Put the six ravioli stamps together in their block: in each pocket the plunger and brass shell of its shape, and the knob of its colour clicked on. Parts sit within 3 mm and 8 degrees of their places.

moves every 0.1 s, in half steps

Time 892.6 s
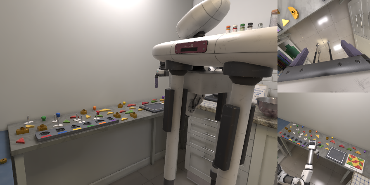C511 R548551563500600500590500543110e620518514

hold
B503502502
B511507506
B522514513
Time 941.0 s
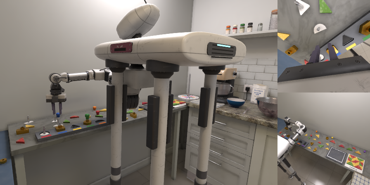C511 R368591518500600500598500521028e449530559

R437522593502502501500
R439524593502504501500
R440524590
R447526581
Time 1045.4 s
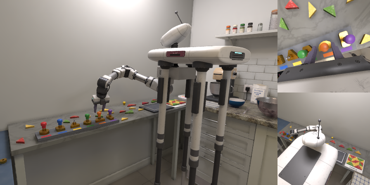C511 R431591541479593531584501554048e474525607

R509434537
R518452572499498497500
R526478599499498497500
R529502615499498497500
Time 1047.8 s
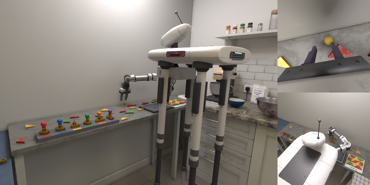C511 R465603670483597520576500565048e564541665

R511516544500500500500
R504510520
hold
hold
R501500498
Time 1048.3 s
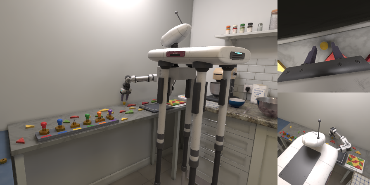C511 R466605674483597520576500565048e566543665

hold
hold
hold
R501514498
R501528498
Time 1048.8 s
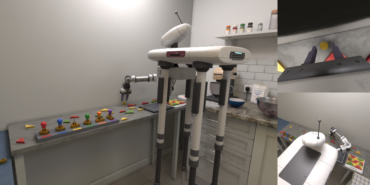C511 R466605674483597520576500565048e566543665

R501536498
R500532500500500500460
R498522499500500500460
R498510499500500500460
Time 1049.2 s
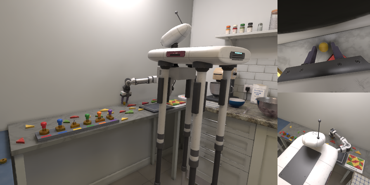C511 R466612674483597520576500565047e566546665

R500502500500500500460
R502500501500500500468
hold
hold
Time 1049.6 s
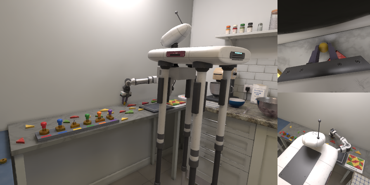C511 R466612674483597520576500565028e566546665

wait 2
R499480497
R496458488
R483442463500496500500
R472440434500490500500
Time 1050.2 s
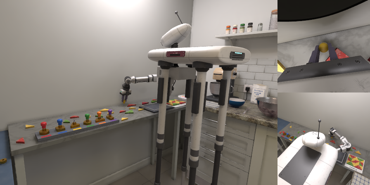C511 R465605671483597520576500565028e565542665

R461454409500486500500
R457470397500482500500e447484501
R454482392500480500500e434494501
R453486389500478500500
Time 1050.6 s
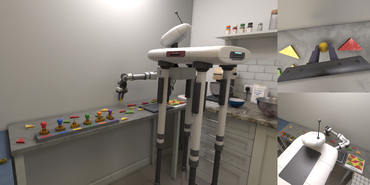C511 R457598652481597518568500573028e555538665

R453488389500478500500
R453488389498478499500
R453488389498480499500
R453488389500480500500
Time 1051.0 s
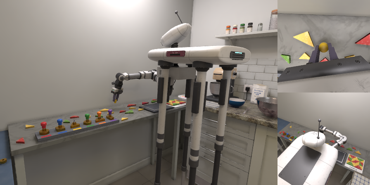C511 R448596632479597515558500582028e539536663

R453488389500480500500
R453488389499478502500
R453488389497478501500
R453488389500478500500
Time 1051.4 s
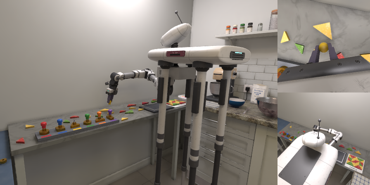C511 R439594610477597512545500589028e521534658

R453486389500480500500
R453488389500480500500
R453488389497478501500
R453488389500478500500
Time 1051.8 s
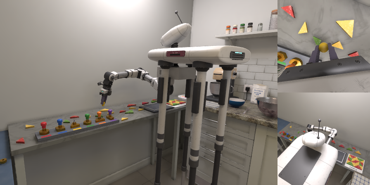C511 R428591585476597508530500595028e503532647

R452488391500480500500
R453488389500480500500e421506427
R452488391499478502500
R453488389499478502500
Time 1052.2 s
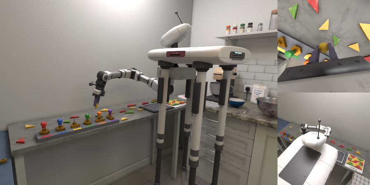C511 R420589565475597505518500598028e487532633

R453486389499480502500
R453488389500480500500
R453488389500478500500
R453488389497478501500
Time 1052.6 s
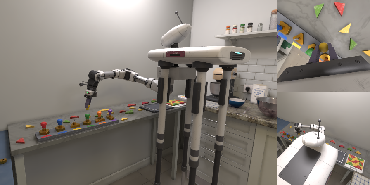C511 R409586541475597501502499600028e475533614

R453492389497480501500
R453498394499480502500
R458516404500482500500
R465532421499484502500
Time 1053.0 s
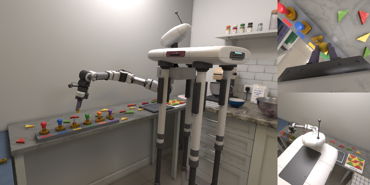C511 R401585522475597497489500599028e467535594

R479540451499490502500
R489536477499494502500
R497522495
R500512500
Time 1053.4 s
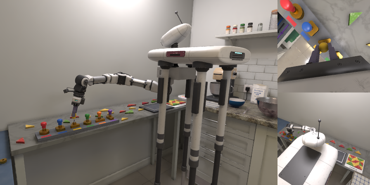C511 R397592512474597495482500598028e465539588

hold
hold
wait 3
R502504501
R502508501
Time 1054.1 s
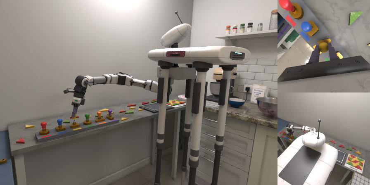C511 R397593513474597495483500598028e465539588

R502512501
R500514500
R500518500
R501518498
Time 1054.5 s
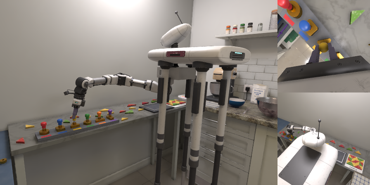C511 R397595513474597495483500598028e465541589

R501512498
hold
hold
R500518500
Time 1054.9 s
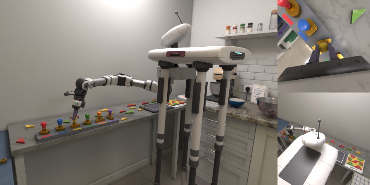C511 R397597513474597495483500598028e465541589

R500530500
R500540500
R500548500
R500550500
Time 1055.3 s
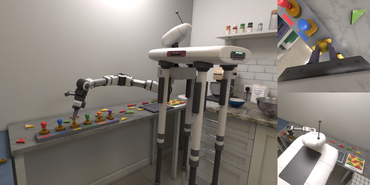C511 R397597513472596495483500598028e465542589

hold
hold
R500526500
R500506500500500494520
R500502500
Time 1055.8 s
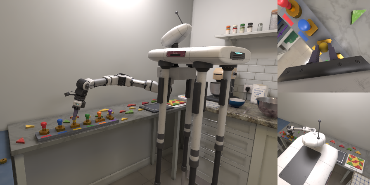C511 R397597512473596495483500598028e465541589

R502502501
hold
hold
hold
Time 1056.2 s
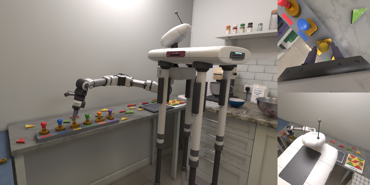C511 R397598513474596495483500598048e465542589

R500496500
R500482500
R501462498
R507434492
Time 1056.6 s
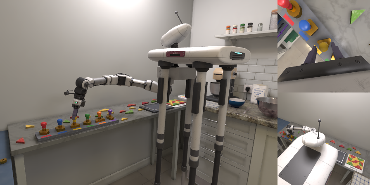C511 R397594513474597495483500598048e465540589

R514414484500500500512
R518412477
R518424477
R515448480
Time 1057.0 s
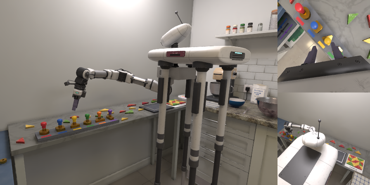C511 R401578509474597495483501599052e467532585

R511466487
R506484494
hold
hold
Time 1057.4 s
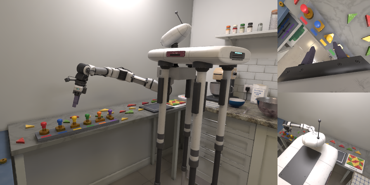C511 R402573507474597495483501598060e467530584

hold
hold
hold
hold
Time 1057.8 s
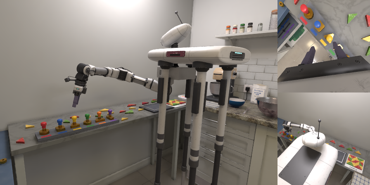C511 R402573507474597495483501599060e467530584

hold
hold
hold
hold
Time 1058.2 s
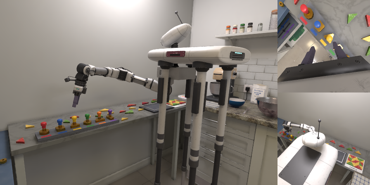C511 R402573507474597495483501599060e467530584

done
